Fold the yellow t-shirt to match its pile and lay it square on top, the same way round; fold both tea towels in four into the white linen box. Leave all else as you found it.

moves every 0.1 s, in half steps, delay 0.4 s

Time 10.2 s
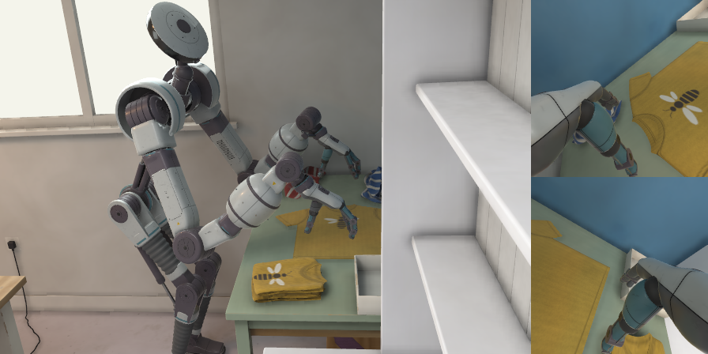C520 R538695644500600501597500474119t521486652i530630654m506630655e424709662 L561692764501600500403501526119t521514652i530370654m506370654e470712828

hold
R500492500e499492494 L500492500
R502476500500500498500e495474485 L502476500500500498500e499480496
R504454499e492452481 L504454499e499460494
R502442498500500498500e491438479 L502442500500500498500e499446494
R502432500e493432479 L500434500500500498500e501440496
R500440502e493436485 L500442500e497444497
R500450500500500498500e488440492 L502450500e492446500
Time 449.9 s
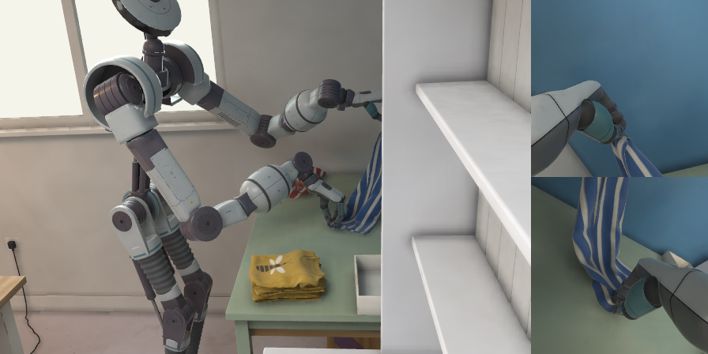C520 R548720712500600499591500458000t521547654i531562655m506563655e434686652 L607631734559581504419559496000t518451653i529437655m506435654e488656811

R500506500
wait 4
R495492497500498498500
R490476492499496494500
R487460489498494492500
R485450489498492490500
R485446487498492490500
R482446486496492491500e496496466
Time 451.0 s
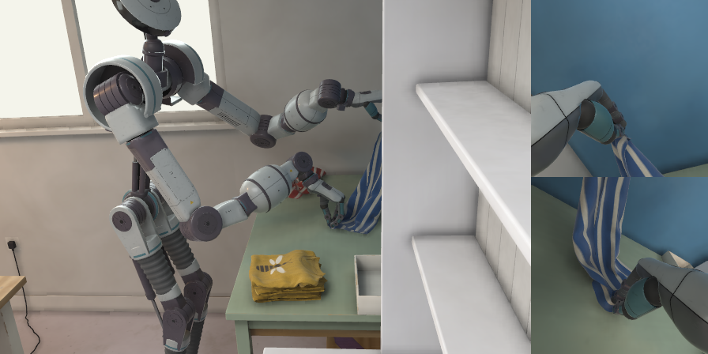C520 R547719711501600499591499459000t521547654i531562655m506562654e433686651 L607632734559581504419559496000t518451653i529437655m506435654e488656811

R485444487496492491500e499496467
R487450487496494493500e498496472
R492470492499496496500
R497488497
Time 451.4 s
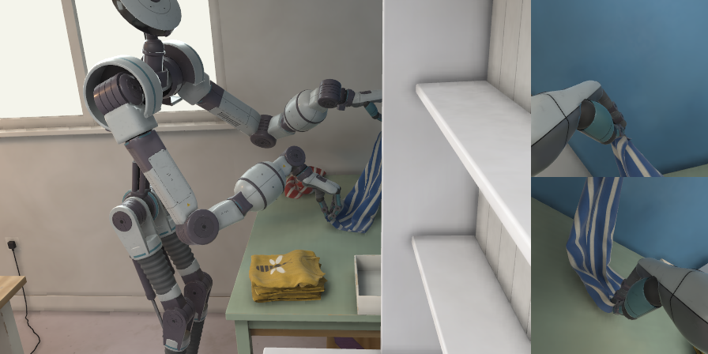C520 R545708708508600498593492464000t521547654i531562655m506562654e431686645 L607631734559581504419559496000t518451653i529437655m506435654e488656811

R498502500500500500500
hold
hold
hold
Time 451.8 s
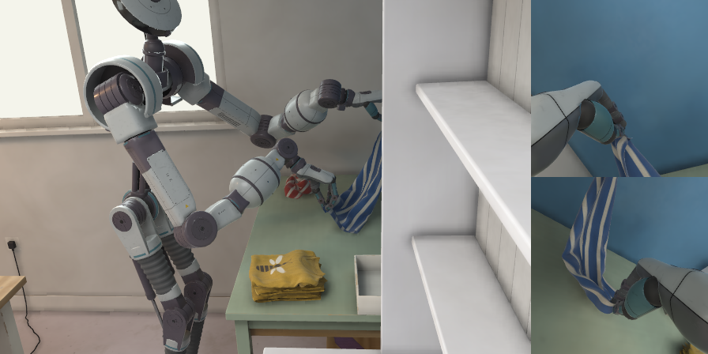C520 R543699706513599496594486468000t521547654i531562655m506562654e430685641 L607631734559581504419559496000t518451653i529437655m506435654e488656811

R500500500
hold
hold
hold
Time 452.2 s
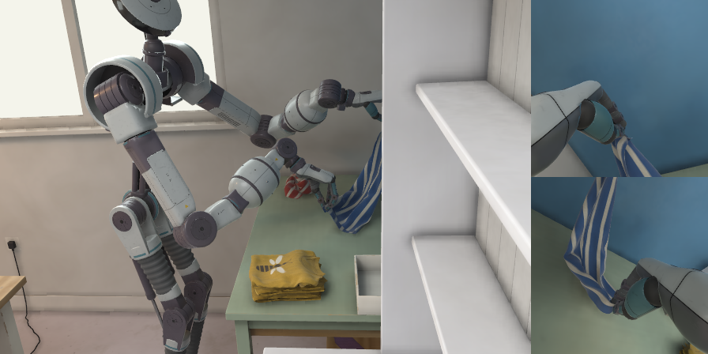C520 R543699706513599496594486468000t521547654i531562655m506562654e430686641 L607631734559581504419559496000t518451653i529437655m506435654e488656811

hold
hold
hold
hold
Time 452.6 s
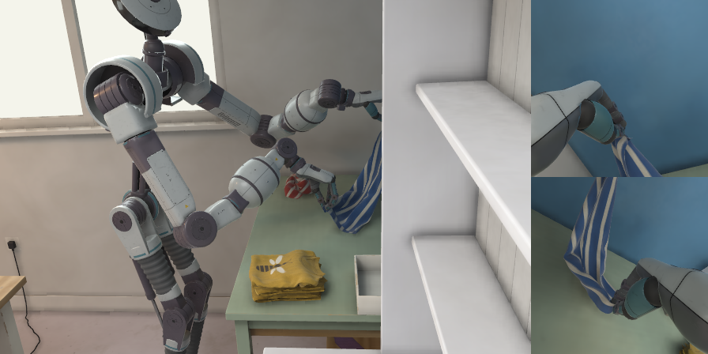C520 R543699706513599496594486468000t521547654i531562655m506562654e430686641 L607631734559581504419559496000t518451653i529437655m506435654e488656811

hold
hold
hold
hold
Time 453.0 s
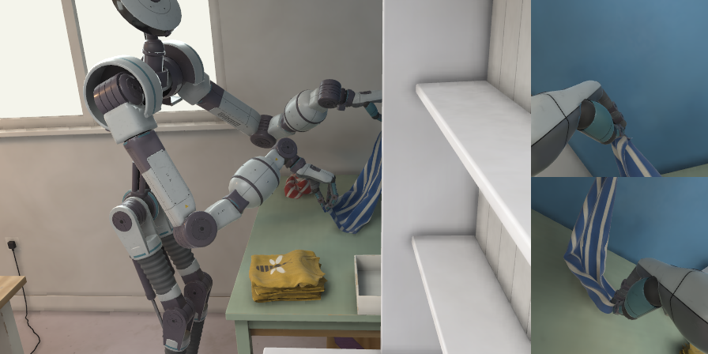C520 R543699706513599496594486468000t521547654i531562655m506562654e430686641 L607631734559581504419559496000t518451653i529437655m506435654e488656811

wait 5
R497484486500498498500 L502502502
R493468471499496496500 L503504503498500500500
R490454457499492496500 L503506503
R489450449499490496500 L503508503500500502500
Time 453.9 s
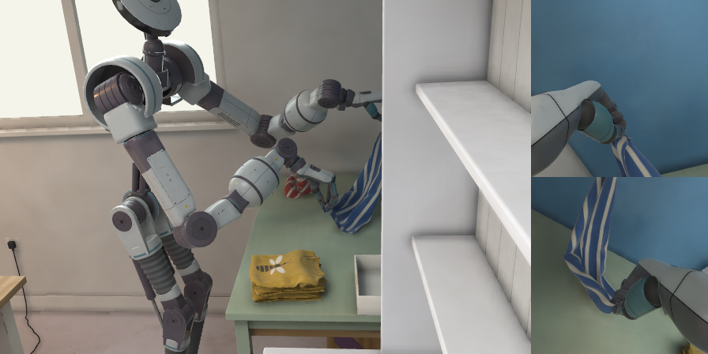C520 R543699706513599496594486468000t521547654i531562655m506562654e430686641 L607631734559581504419559496000t518451653i529437655m506435654e488656811

R490446445497490495500e497484441 L505510505500500502500
R489444443497492495500e497482439 L508510506
R488444445499492496500e495480442 L506510509498500502500
R490442445499490496500 L506508509
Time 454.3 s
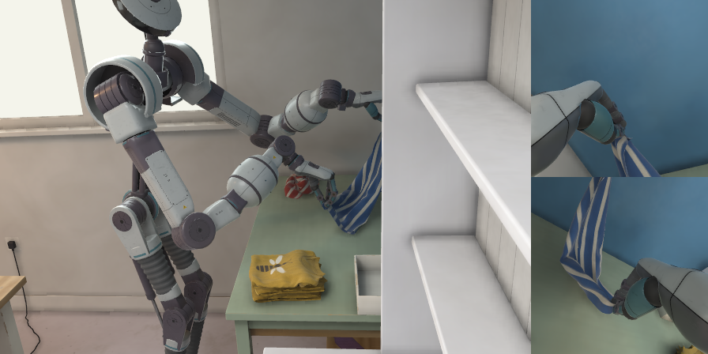C520 R541692700516599496595483472000t521547654i531562655m506562654e429684633 L608632735558581503419559496000t518451653i529437655m506435654e488656812

R489442443499490494500 L506508507500500502500
R489446443499492496500 L506512507500500502500
R489446443499492496500 L506508507500500502500
R489444443499492496500 L506508509
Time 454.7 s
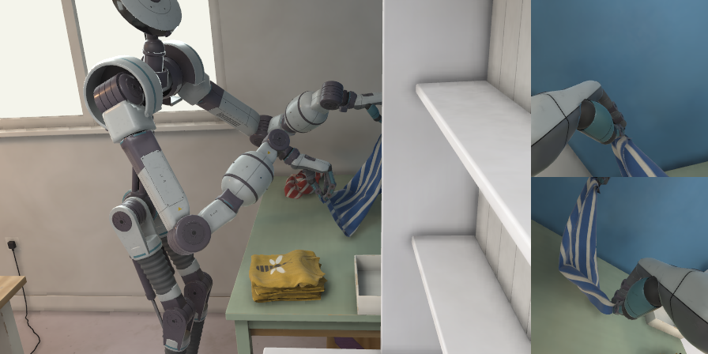C520 R539680688520598496595479479000t521547654i531562655m506562654e428680620 L609634736557582503418557495000t518451653i529437655m506435654e487656812

R489446443499492496500 L506508509498500502500
R491446443499492496500e491468441 L506510509e502494508
R491446441499492496500 L506508509500500502500
R491444441500492498500 L506508509500500502500
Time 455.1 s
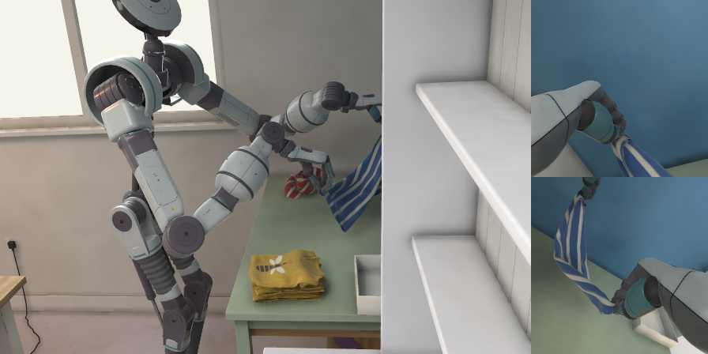C520 R537668676524597496596475486000t521547654i531562655m506562654e425676609 L610636738556583503417556495000t518451653i529437655m506435654e487656813

R491446441500492498500 L506510509
R491446443499492496500 L507510511500500502500
R492452446499494496500 L504510509
R493456452500494498500 L504506507500500502500
